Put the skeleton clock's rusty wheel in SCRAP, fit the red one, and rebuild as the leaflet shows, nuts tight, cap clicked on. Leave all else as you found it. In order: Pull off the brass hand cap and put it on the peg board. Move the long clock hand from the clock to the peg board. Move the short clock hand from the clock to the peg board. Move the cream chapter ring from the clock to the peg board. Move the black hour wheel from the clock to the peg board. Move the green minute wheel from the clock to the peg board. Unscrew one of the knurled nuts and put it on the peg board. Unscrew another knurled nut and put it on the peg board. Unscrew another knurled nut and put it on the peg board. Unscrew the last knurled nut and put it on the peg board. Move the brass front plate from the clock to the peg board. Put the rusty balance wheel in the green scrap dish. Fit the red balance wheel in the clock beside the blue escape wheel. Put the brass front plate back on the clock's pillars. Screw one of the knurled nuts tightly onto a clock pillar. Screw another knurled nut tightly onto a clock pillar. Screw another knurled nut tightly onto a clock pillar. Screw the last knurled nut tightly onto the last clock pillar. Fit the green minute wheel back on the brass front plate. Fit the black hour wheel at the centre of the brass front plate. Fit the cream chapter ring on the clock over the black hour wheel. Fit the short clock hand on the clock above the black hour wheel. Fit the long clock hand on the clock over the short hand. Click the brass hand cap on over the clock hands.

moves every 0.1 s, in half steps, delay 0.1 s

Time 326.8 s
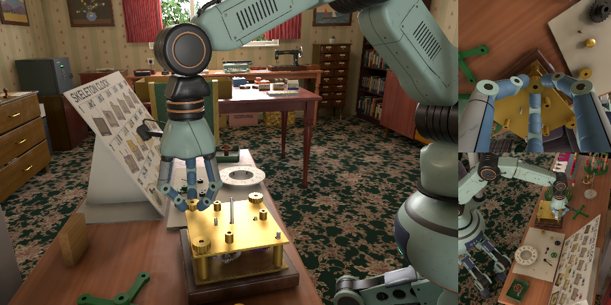C519 R483567376500600500582500558020t500483647i516509646m484509646e559476409

R500500500500448500500t500497500i503502500m498502500
R500500500500410500500
R500500500500390500500t500499500
R500500500500386500500t500498500m499500500
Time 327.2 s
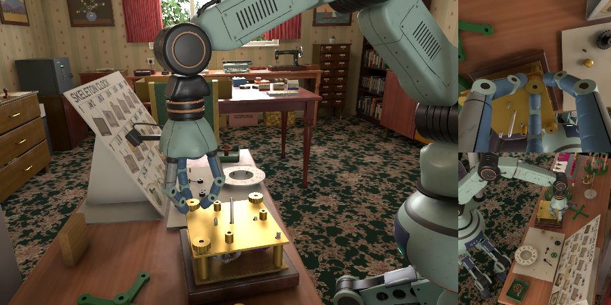C519 R483567377500600500547500588026t500479647i519511646m482511646e559476409

R500500500500386500500t500498500m499500500
R500500500498388501500t500498500m499500500
R500500500498388501500
R500500500501388502500m499500500
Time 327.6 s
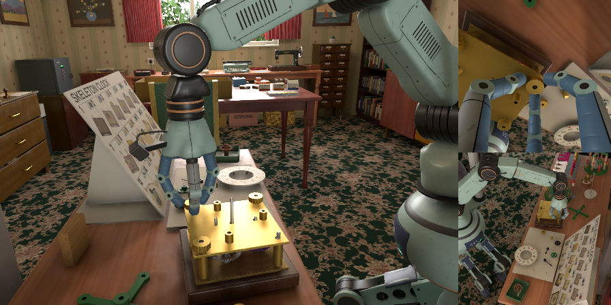C519 R483567376500600500464500593029t500477647i519511646m481511646e559477409

R500500500501388502500
R500500500500388500500
R498500501500388500500
R498500501500386500500
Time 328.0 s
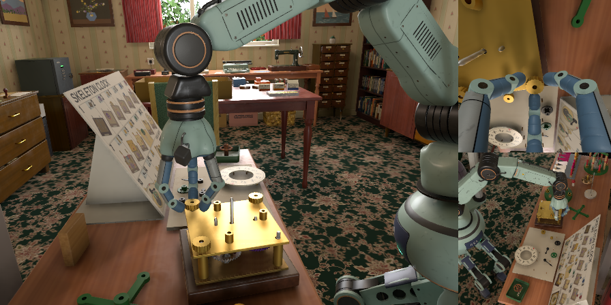C519 R483567376500600500407500536029t500477647i519511646m480511646e559476409

R500500500500386500500
R500500500500388500500
R500500500500388500500
R500500500500388500500
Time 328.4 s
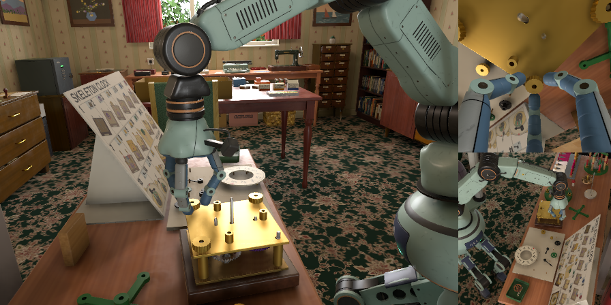C519 R483567377500600500411500454029t500477647i519511646m480511646e559477409

R500500500500388500500
R500500500500388500500
R500500500500388500500
R500500500498386501500
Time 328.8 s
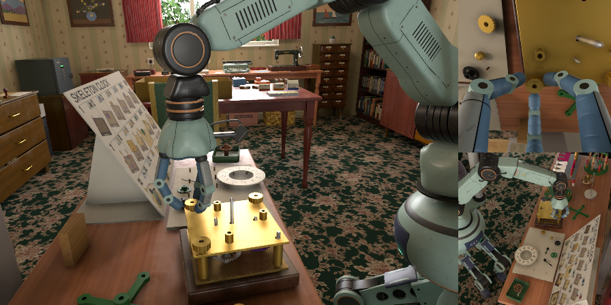C519 R483567377500600500475500403029t500477647i519511646m480511646e559477409

R500500500498386501500
R500500500501388502500
R502500499501386502500
R502500499500388500500
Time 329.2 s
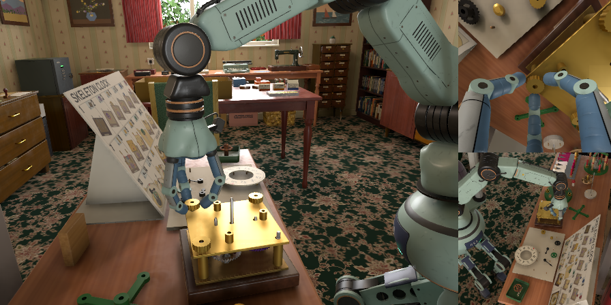C519 R483567377500600500556500417029t500477647i519511646m480511646e559477409

R500500500500388500500
R498502501500388500500
R500500500498388501500
R500500500498394501500
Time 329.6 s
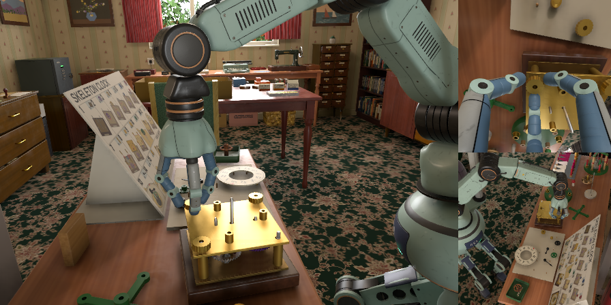C519 R483567377501600500599499487029t500477647i519511646m480511646e559477409

R500500500501434502500
R500500500501476502500
hold
hold
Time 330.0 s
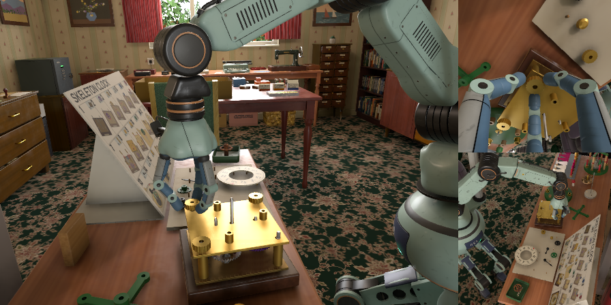C519 R483567376500600500596500527029t500477647i519511646m480511646e559476409

R500500500500504500500t500505500i497498500m504498500
R500500500499516498500
R500502500499552498500t500505500i497498500m504498500
R500502500500592500500i499500500m504498500
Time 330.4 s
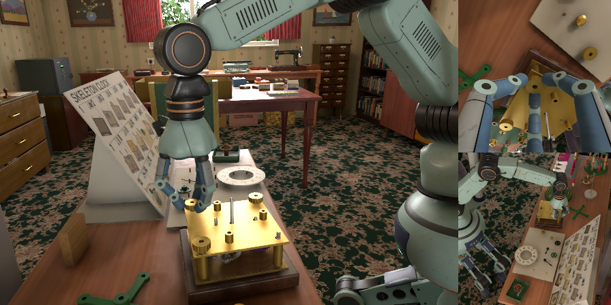C519 R483567377500600500599500517023t500481647i518510646m483510647e559476409

R500500500500610500500t500502499i498500499m502498499
R500500500500614500500t500506497i493497497m507495496
R500502500501614497500t500510495i487494494m511493493
R500500500501614497500t500511495i486493493m513492493
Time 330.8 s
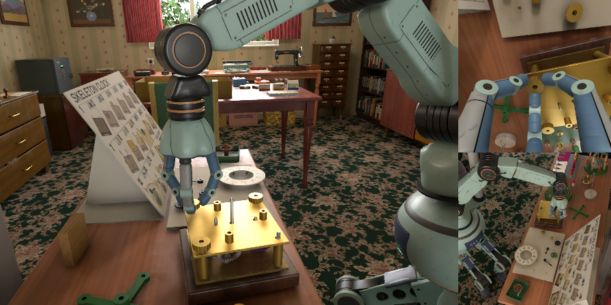C519 R483567377500600500580500441020t500482646i517509646m485509646e559476410

R500500500500614500500
R500500500500614500500m512492494
R500500500500612500500
R499500498499612498500
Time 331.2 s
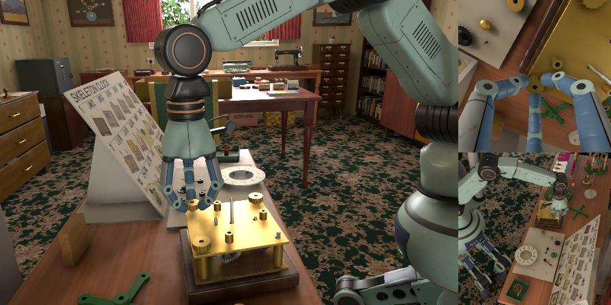C519 R483568377500600500508500400019t500483646i517509646m485509646e559476410

R499500498499612498500
R500500500502612499500
R500500500502614499500
R499500498500614500500
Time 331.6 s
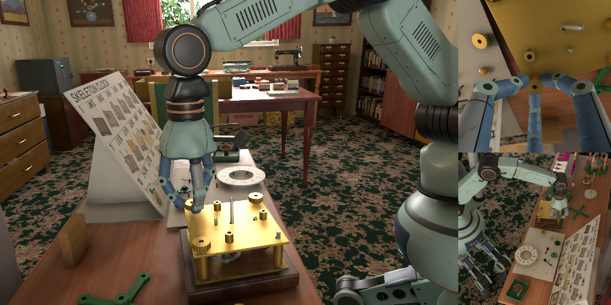C519 R483567377500600500431500427019t500483646i517509646m485509646e559477409

R499500498500614500500
R500500500500612500500
R500500500499614498500
R500500500499614498500
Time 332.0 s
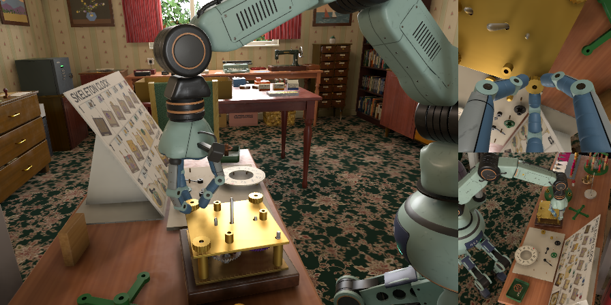C519 R483568377500600500400500503019t500483646i516509646m485509646e559477409

R499500498500614500500
R499500498500614500500
R500500500500612500500
R500500500500612500500
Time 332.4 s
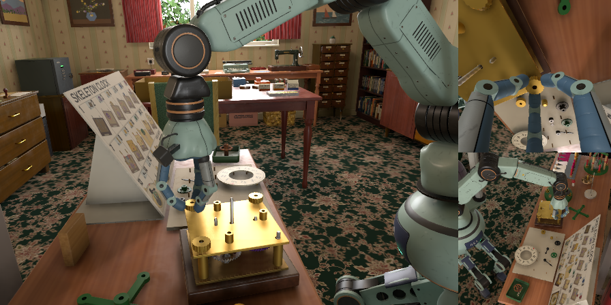C519 R483568377500600500436500577019t500483646i516509645m485509646e559477409

R500500500500614500500
R500500500500612500500
R500500500500614500500
R500500500500614500500
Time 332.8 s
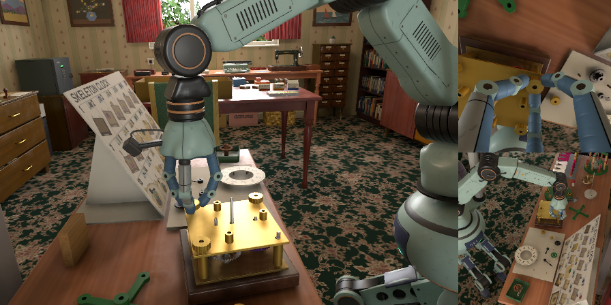C519 R483568377500600500516500599019t500483646i516509646m485509646e559476410

R500500500501614497500
R500500500501606497500
R500500500500564500500
R500500500501524502500m512491493
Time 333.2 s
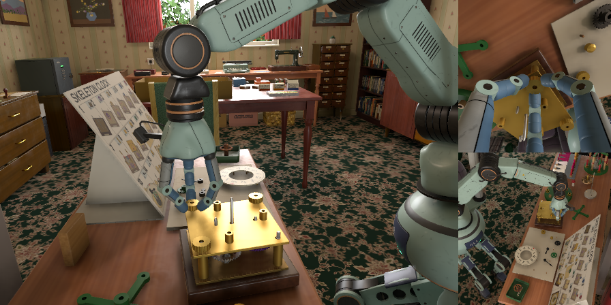C519 R483568377501600500580500559019t500483646i516509646m485509646e559477409

hold
R500500500500500500500
Rt500508497i491496496m509494495
R500500500500498500500t500503499i497498499m503498499
R500498500500496500500t500499500i501500500m499501500
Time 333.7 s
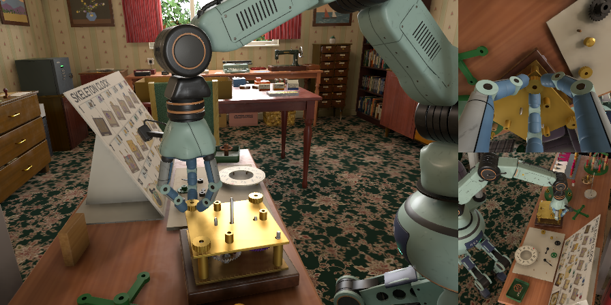C519 R483568377500600500583500555019t500483646i516509646m485509646e559476410

R500500500500494500500t500497500i503501500m497502500
R500500500500484500500t500497500i503502500
R500500500500448500500
R500500500500410500500t500498500i500501500m498501500
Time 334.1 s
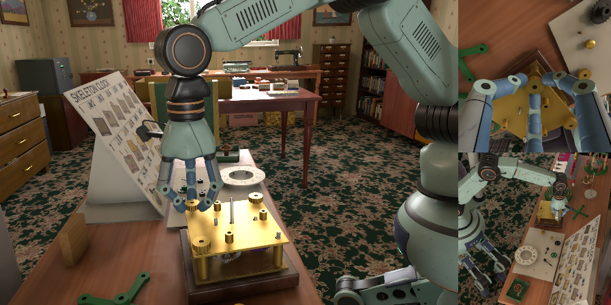C519 R483568377500600500579500561025t500480647i519510646m482510646e559476410

R500500500500392500500t500498500
R500500500500388500500i500500501
R500500500498388501500
R500500500498386501500i501500500
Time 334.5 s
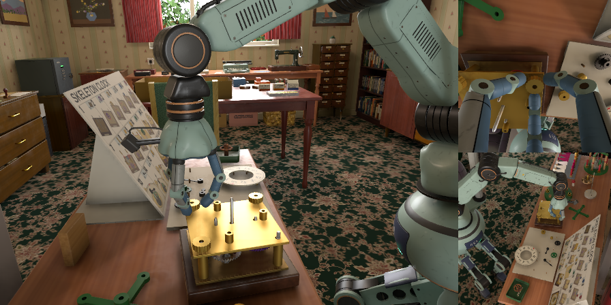C519 R483567377500600500517500598029t500477647i519511646m481511646e559477409

R500500500500388500500
R500500500501388502500
R500500500498386501500
R500500500498386501500
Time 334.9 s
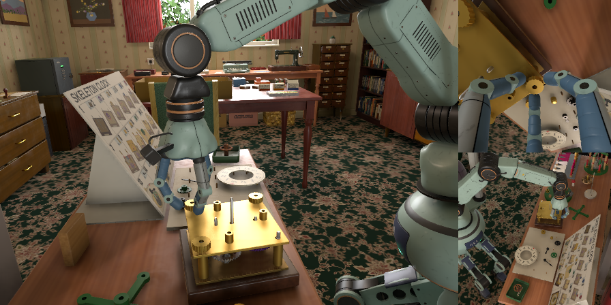C519 R483568377500600500438500579029t500477647i520511646m480511646e559477409

R498500501500388500500
R500500500500388500500
R500500500500386500500
R500500500501386502500
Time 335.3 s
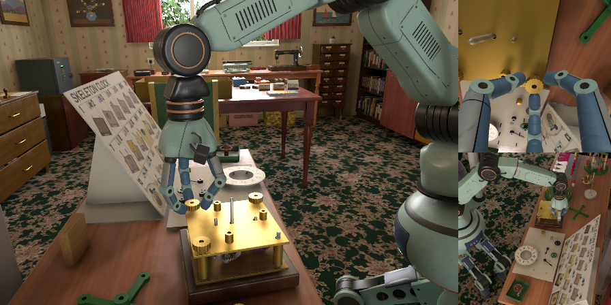C519 R483567377500600500400500506030t500477647i520511646m480511646e559477409

R500500500499388503500
R500500500500388500500
R500500500500388500500
R499500498500386500500
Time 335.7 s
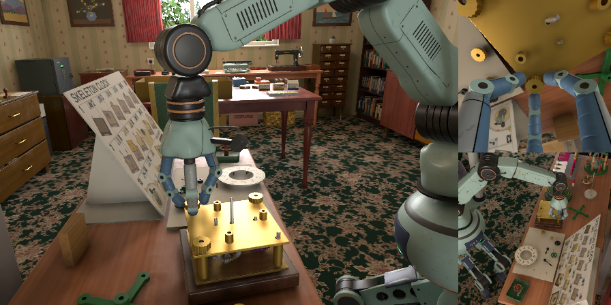C519 R483567377500600500429500430030t500477647i520511646m480511646e559476410

R500500500500386500500
R500500500500386500500
R500500500498388501500
R500500500499388503500
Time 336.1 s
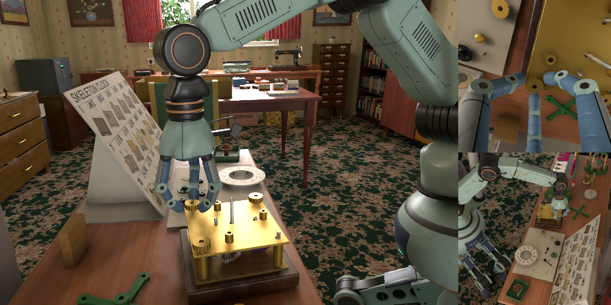C519 R483567377500600500506500400030t500477647i520511646m480511646e559477409

R500500500501386502500
R500500500500388500500
R500500500500388500500
R500500500499388503500
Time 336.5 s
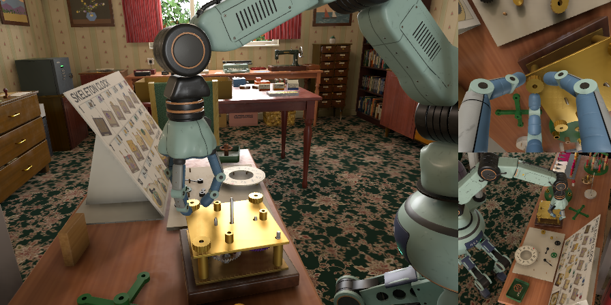C519 R483567376500600500579500438030t500477647i520511646m480511646e559477409

R502500499499386503500
R500500500500396500500
R500500500500434500500
R500500500500476500500
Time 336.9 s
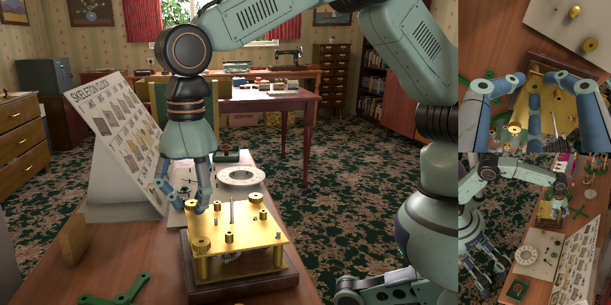C519 R483567376500600500599500515030t500477647i520511646m480511646e559477409

R500500500500496500500
hold
Rt500505500i496498500m504498500
R501500502500504500500
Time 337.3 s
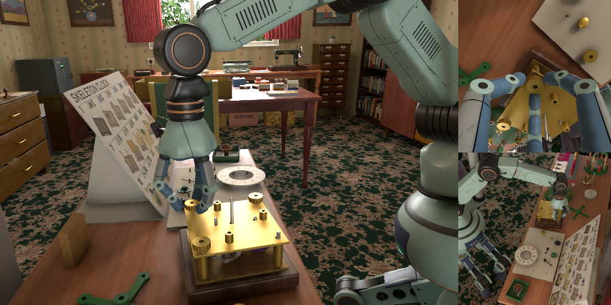C519 R483568376500600500597500526030t500477647i520511646m480511646e559477409

R501500502500516500500t500505500i496498500m504498500
R500500500500552500500i496498500m504498500
R500502500500590500500t500500499i496498500m499500500
R500502500500610500500t500505498i495498498m504497498
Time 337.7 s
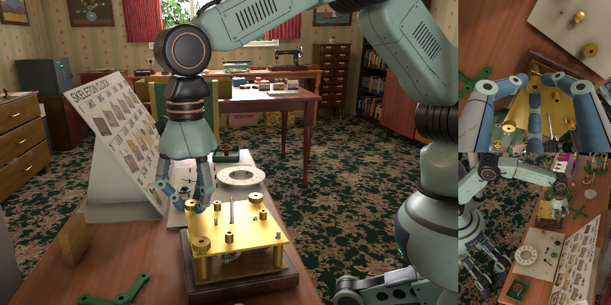C519 R483567377500600500600500509022t500481647i517509647m484510647e559477410

R500500500502612499500t500509496i491495495m510494495
R500500500501612497500t500512495i487493492m514491492
R500500500499614498500
R500500500500614500500m512493493
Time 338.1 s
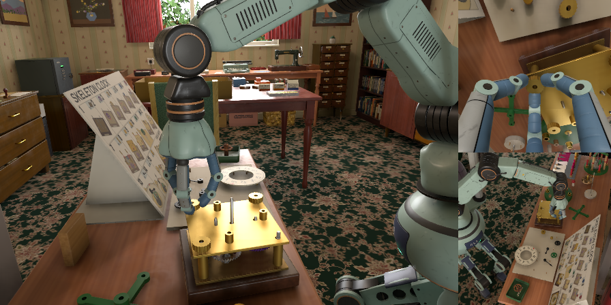C519 R483568377500600500574500433019t500482646i516509646m485509646e559477409

R500500500500612500500
R500500500500614500500
R500500500499614498500
R500500500499614498500
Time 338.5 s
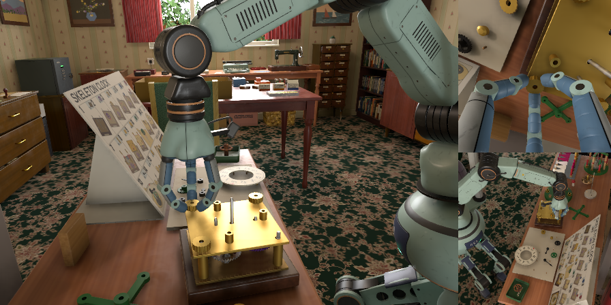C519 R483568377500600500498500400019t500483646i516509646m485509646e559476410

R500500500500612500500
R502500499500614500500
R499500498499614498500
R499500498499614498500
